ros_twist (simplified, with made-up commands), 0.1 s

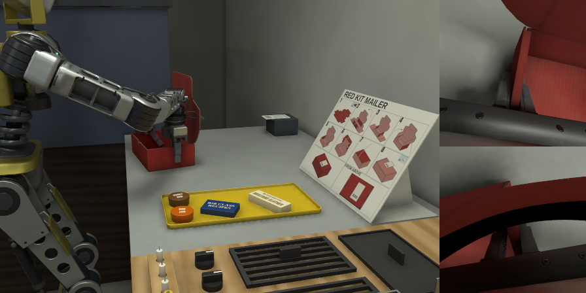R 452 12 36, -1 3 -100, 9 -100 -3, 21. L 436 251 28, 55 5 -83, 8 -100 0, 9. Base. Camera 178 -1295 465, 30 91 -28, 95 -32 -1

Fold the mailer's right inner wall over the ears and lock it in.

right_twist: {linear: {x: 0.000, y: 0.000, z: 0.000}, angular: {x: 0.00, y: 0.00, z: 0.00}}
right_gripper: {position: 0.000}
left_twist: {linear: {x: 0.000, y: 0.000, z: 0.000}, angular: {x: 0.00, y: 0.00, z: 0.00}}
left_gripper: {position: 0.000}
cmd_vel: {linear: {x: 0.000, y: 0.000}, angular: {z: 0.00}}
